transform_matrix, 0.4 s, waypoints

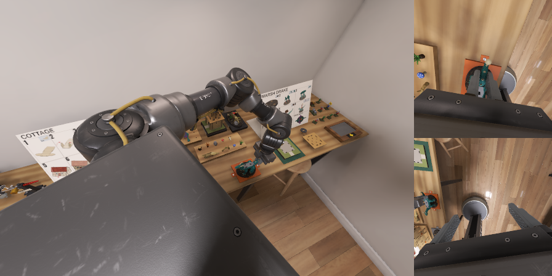R 513 -280 449, 0 0 -100, 0 -100 0, 110. L 546 156 78, 2 1 -100, -33 -94 -1, 16. Base. Head 50 53. Camera 98 58 760, 39 47 -80, 77 -64 0
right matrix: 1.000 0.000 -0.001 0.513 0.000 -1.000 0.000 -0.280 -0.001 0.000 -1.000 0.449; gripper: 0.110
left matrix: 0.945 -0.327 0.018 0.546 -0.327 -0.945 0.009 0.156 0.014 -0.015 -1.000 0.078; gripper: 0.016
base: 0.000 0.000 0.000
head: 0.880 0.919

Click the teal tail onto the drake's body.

right matrix: 1.000 0.001 0.000 0.513 0.001 -1.000 0.000 -0.280 0.000 0.000 -1.000 0.449
left matrix: 0.945 -0.327 0.008 0.546 -0.327 -0.945 0.008 0.156 0.005 -0.010 -1.000 0.079; gripper: 0.040
